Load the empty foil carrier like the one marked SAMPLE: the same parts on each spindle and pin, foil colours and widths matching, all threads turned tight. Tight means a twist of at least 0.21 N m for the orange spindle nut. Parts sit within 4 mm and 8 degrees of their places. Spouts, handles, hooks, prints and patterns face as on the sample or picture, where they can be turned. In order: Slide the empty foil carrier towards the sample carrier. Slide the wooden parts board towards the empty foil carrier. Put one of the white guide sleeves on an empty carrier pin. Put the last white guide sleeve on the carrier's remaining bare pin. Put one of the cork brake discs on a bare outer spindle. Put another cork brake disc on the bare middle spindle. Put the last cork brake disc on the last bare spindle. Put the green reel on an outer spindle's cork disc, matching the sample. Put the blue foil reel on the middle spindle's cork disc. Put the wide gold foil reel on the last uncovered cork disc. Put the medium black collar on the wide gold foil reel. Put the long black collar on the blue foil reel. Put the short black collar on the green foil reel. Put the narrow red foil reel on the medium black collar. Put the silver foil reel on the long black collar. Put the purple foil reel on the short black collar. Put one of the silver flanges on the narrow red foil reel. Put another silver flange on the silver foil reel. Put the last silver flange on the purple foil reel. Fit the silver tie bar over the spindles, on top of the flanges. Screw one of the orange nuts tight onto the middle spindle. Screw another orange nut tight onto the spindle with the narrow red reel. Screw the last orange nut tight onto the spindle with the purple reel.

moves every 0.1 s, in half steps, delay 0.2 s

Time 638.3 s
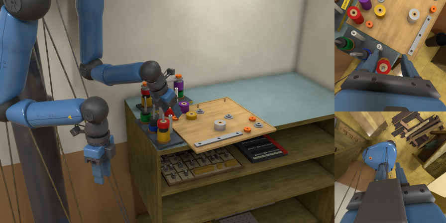C528 R449677475500600500466500406030e375628502 L508671578533588535572500431061e425636599

L589518538500494500500
L587532538500494500500
L583544536500494500500
L582550534501494498500
L576552532501496498500
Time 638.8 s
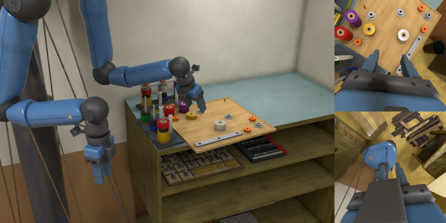C528 R449677475500600500466500406030e375628502 L532675588530588537576501435061e441636592

L570550530500496500500
L557544524
L545536516501498498500
L530526511
L518516508
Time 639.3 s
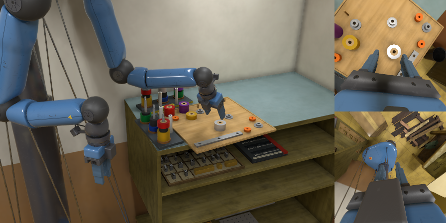C528 R449677475500600500466500406030e375628502 L550688597528588538579501439061e456633590

hold
hold
hold
L500500500
hold
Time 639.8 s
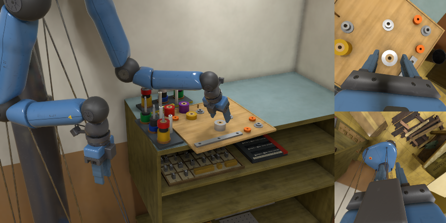C528 R449677475500600500466500406030e375628502 L554690598529588538579500439061e458632590

hold
L503518499
L503534499498500499500
L500534500
L500524500
L500512500
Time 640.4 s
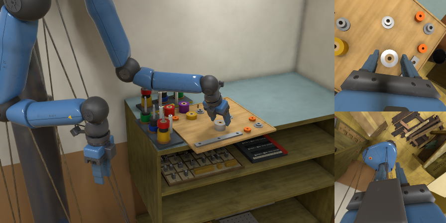C528 R449677475500600500466500406030e375628502 L554696598529588538579500439061e459632590

hold
hold
L500500500500500500482
hold
hold
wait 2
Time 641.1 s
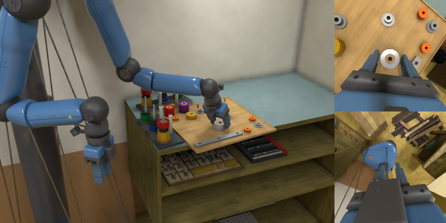C528 R449677475500600500466500406030e375628502 L554698598529588538579500439054e460632590

hold
L500498500500500500492
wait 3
L492484500
L480464498
L459448498
L439434495
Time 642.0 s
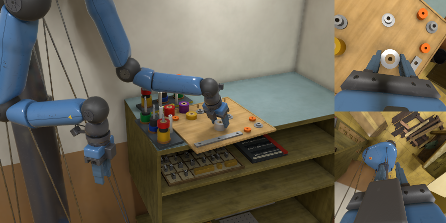C528 R449677475500600500466500406030e375628502 L553695598529588537579500439049e457633590

L427428494
L423426493
L420428494
L416432493
L414438494
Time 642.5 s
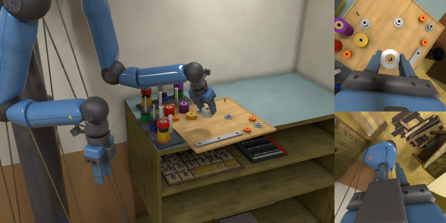C528 R449677475500600500466500406030e375628502 L536677596530588537579499439049e439636593

L408446494
L401464494
L395480492
L394494492
L398502491
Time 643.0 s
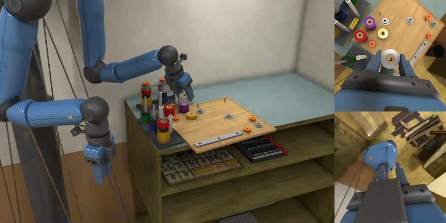C528 R449677475500600500466500406030e375628502 L511663594530588537579499439049e419635600

L412508493
L430508495
L453506496
L471504497
L485502500
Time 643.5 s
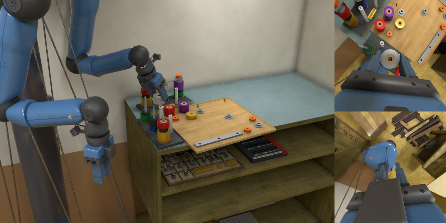C528 R449677475500600500466500406030e375628502 L487663592530588538579499439049e404630613

hold
L500500500
hold
hold
hold
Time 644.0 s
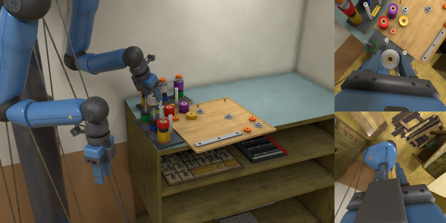C528 R449677475500600500466500406030e375628502 L484664592529588538579500439049e403629615

hold
L500508500
L498516499
L497520501
L500524500
L500536500
L500546500
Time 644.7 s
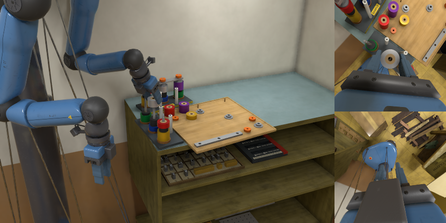C528 R449677475500600500466500406030e375628502 L484668592529588538579500439049e402629615

L500550500
L500546500500500500500
L500534500
L500520500500500500512
L498510499
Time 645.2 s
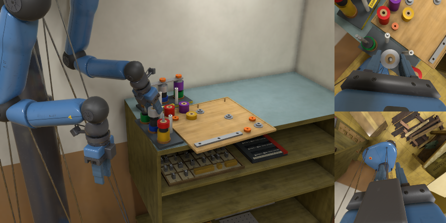C528 R449677475500600500466500406030e375628502 L484680592529588538579500439049e402628616

hold
hold
hold
hold
L502482501
L506466506
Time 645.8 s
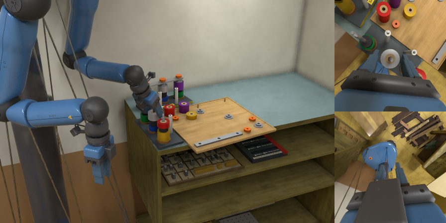C528 R449677475500600500466500406030e375628502 L484682592529588538579500439061e402628616

L519464527500496500500
L533468548500494500500
L546476567501492498500
L555486580501488498500
L557498585502486501500
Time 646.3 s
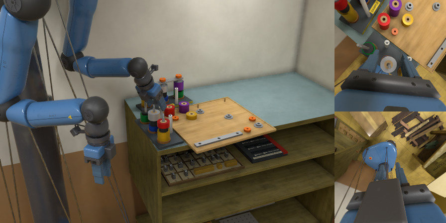C528 R449677475500600500466500406030e375628502 L489674600528588538581500441061e400630606

L558508583502486501500
L556520582503484499500
L555532580501484498500
L552540575500486500500
L547544569502488501500
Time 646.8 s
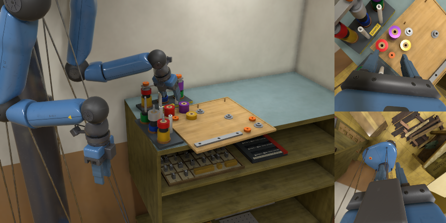C528 R449677475500600500466500406030e375628502 L505676622522588542588500453061e414634593

L539540556503492499500
L531532543501494498500
L522522530500496500500
L513512519500498500500
L506504508
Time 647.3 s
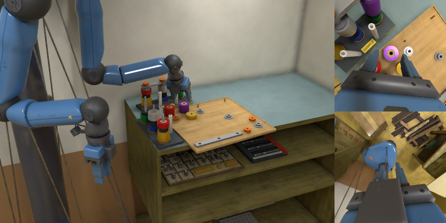C528 R449677475500600500466500406030e375628502 L515687638519588544592500461061e428636593

hold
hold
hold
hold
L501510498
L501522498
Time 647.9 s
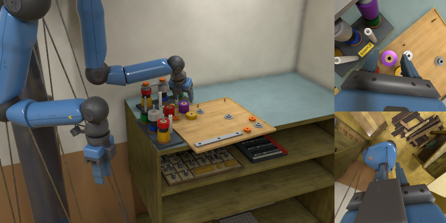C528 R449677475500600500466500406030e375628502 L517688640519588544592500461061e428636593

L500528500
L500528500
L500522500
L500514500
L500508500
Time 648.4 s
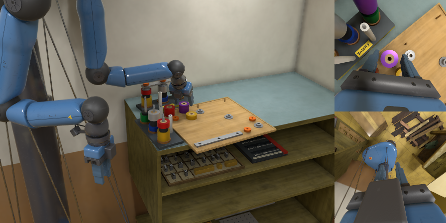C528 R449677475500600500466500406030e375628502 L517694640518588544592500462061e429636594

hold
hold
L500498500500498500483
hold
hold
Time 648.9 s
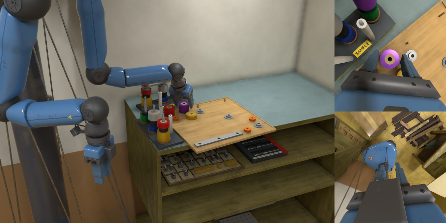C528 R449677475500600500466500406030e375628502 L517695640518588544593500462061e429636594

hold
hold
hold
hold
L500500500500500500493
L500500500500500500504
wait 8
L497482497
L491460495
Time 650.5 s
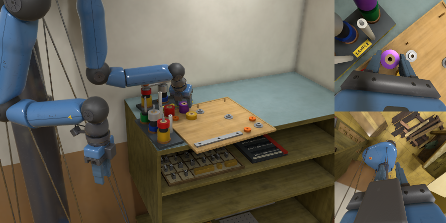C528 R449677475500600500466500406030e375628502 L517695640518588545593500462048e429636594

L484434491500498500500
L476416484500496500500
L467406479500496500500
L458406474502494501500
L447414469502494501500
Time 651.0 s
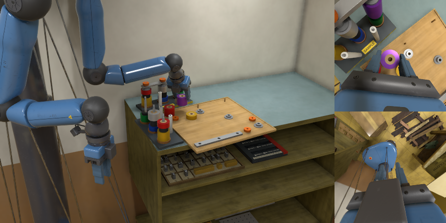C528 R449677475500600500466500406030e375628502 L513679637518588545593500464048e424636593

L437426461500492500500
L424450453499492502500
L414474448499494502500
L410492447500494500500
L412502447500494500500
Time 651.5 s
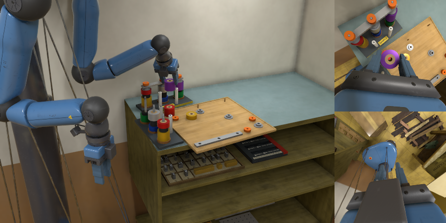C528 R449677475500600500466500406030e375628502 L496661626515588546595500469048e409633593

L424506455
L440508464500496500500
L460506475
L476504484
L490504493
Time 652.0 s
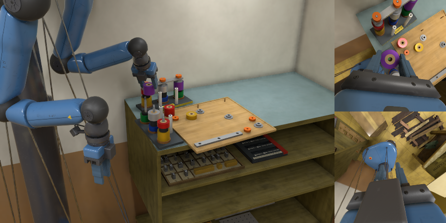C528 R449677475500600500466500406030e375628502 L476661614514587547596499473048e391626604

hold
hold
hold
hold
hold
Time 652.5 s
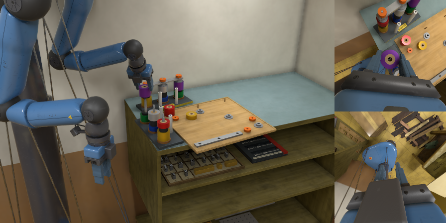C528 R449677475500600500466500406030e375628502 L474662613513587547596500473048e390625606

hold
L500506500
L501514498
L501522498
L500528500
L500542500
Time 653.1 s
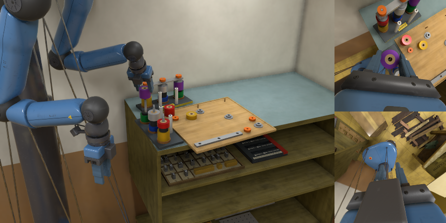C528 R449677475500600500466500406030e375628502 L474665613513587547596500473048e390625606

L500554500
L500556500
L500552500
L498538499
L498522499500500500513
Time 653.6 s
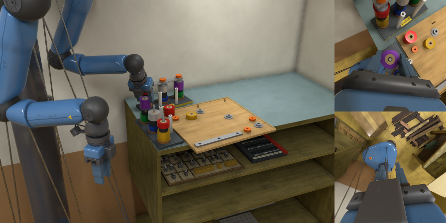C528 R449677475500600500466500406030e375628502 L474679613513587547596500473048e389625606

L500510500
hold
hold
hold
hold
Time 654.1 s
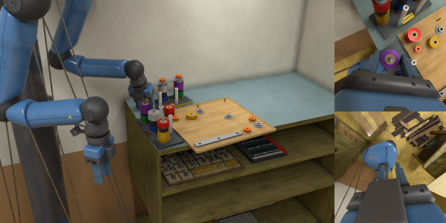C528 R449677475500600500466500406030e375628502 L474682613513587547596500473061e389625606

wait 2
L498482499500500500473
L500462500
L508444502497502501500
L518434508495504503500
L545440518493506502500
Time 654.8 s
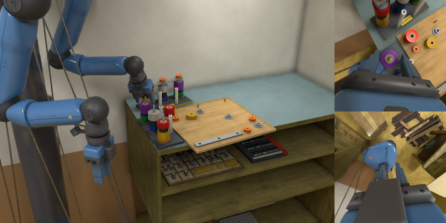C528 R449677475500600500466500406030e375628502 L474674613513588546596500473043e389625605

L569456526493506502500
L588478534493508502500
L593496538492510504500
L595514538491510503500
L591528537491510503500
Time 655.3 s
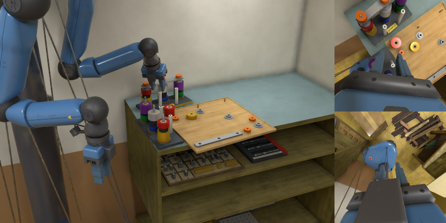C528 R449677475500600500466500406030e375628502 L493665620514591539594500466034e408633593

L585540535491512503500
L580548531491512503500
L579556529491510503500
L576560526491510503500
L571562527492510504500
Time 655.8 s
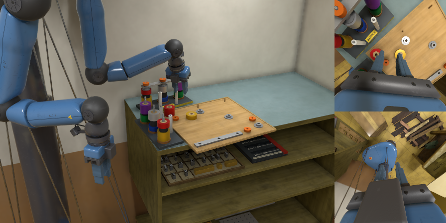C528 R449677475500600500466500406030e375628502 L517676630513595528590500457034e433636595

L568562525493508502500
L557556520495506503500
L542544513496504501500
L527530508
L515518505500502500500
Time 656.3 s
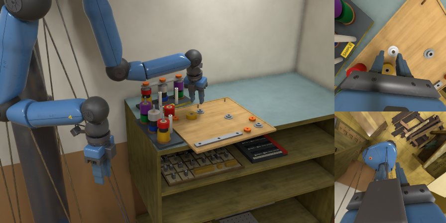C528 R449677475500600500466500406030e375628502 L534691636512597521587500451034e450634600

L506508502
hold
hold
L500500500
hold
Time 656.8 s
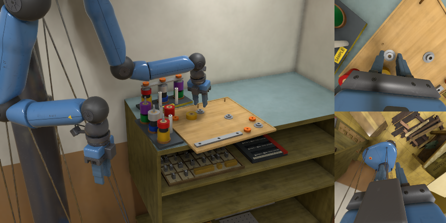C528 R449677475500600500466500406030e375628502 L536694637512597521587500450034e452634601

hold
L501516498
L501530498
L500532500
L500524500
L500512500
hold
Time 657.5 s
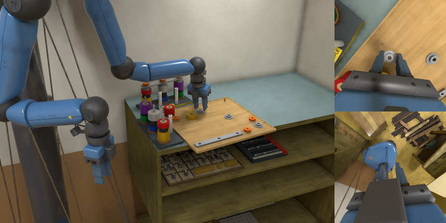C528 R449677475500600500466500406030e375628502 L536700637512597521587500450034e453634601

hold
L500500500498500499483
hold
hold
hold
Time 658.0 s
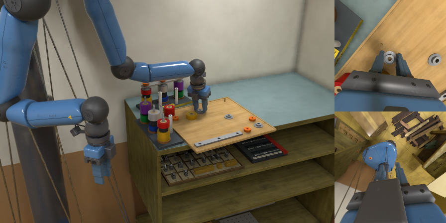C528 R449677475500600500466500406030e375628502 L536701637512597521587500450034e453634601

L500498500
hold
hold
L500500500500500500492
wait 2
L495484494
L490468484502502501500
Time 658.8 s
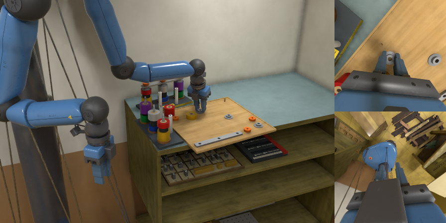C528 R449677475500600500466500406030e375628502 L536701637512597521587500450023e453634601

L479454466502508501500
L467442450500512500500
L460436439500514500500
L460434435500516500500
L458434434499518502500
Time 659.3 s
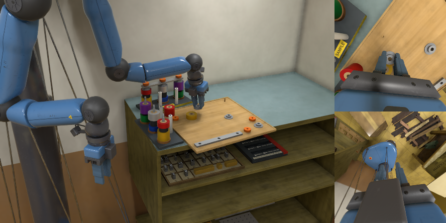C528 R449677475500600500466500406030e375628502 L531689629514597521583500445023e443636597

L456436432499520502500
L455442429499520502500
L454446427500520500500
L451454422500522500500
L450466417499522502500
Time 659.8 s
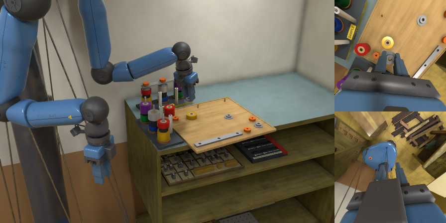C528 R449677475500600500466500406030e375628502 L519672610517597519572500431023e430636594

L447482414499520502500
L445496414498518499500
L447504414498518499500
L450506419497516501500
L457506430499512502500
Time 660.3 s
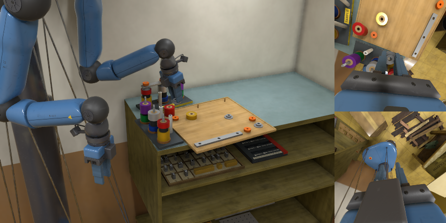C528 R449677475500600500466500406030e375628502 L505666587521597515558500419023e418635599

L465508445499510502500
L477506461
L486504477498504499500
L493502489
hold
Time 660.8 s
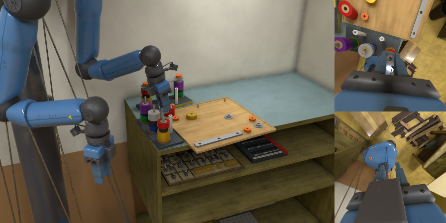C528 R449677475500600500466500406030e375628502 L495667572522597513550501414023e417635604

hold
hold
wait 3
L503506499
L504512499
L502518501
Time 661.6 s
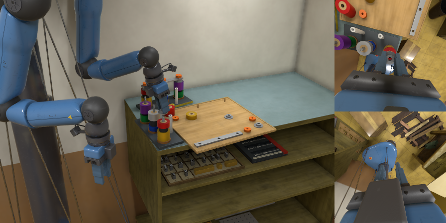C528 R449677475500600500466500406030e375628502 L495668572522597513550500413023e417634604

L500522500
L500528500
L497532501
L500526500
L500516500500500500512
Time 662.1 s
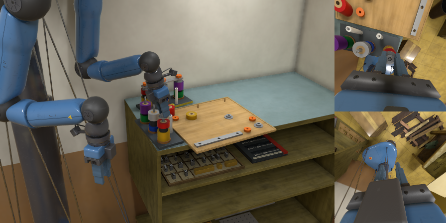C528 R449677475500600500466500406030e375628502 L495674572522597513550500413023e415634605

L500506500
L500502500
hold
hold
hold
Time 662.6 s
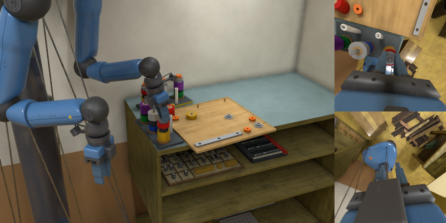C528 R449677475500600500466500406030e375628502 L495677572522597513550500413030e415634605

hold
hold
L507486504
L517474512
L536468526
L556466541
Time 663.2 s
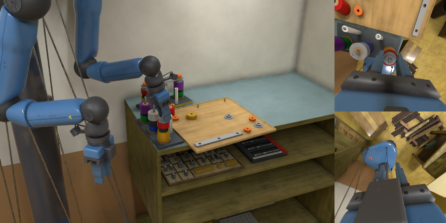C528 R449677475500600500466500406030e375628502 L497674573522597513550500413035e416634604

L572470550
L579478554
L580486559
L582492559
L582498559
